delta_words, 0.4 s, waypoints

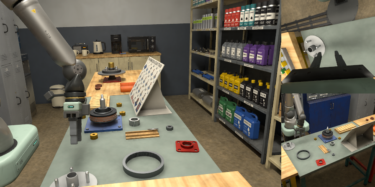R -220 330 670, 0 96 -29, -5 29 96, 44. Base. Camera 1247, -1 26 96, 100 3 0

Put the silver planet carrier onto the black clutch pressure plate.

R right 13 down 21 near 112 tipaway 17 cw 13 tipleft 10 B500500500
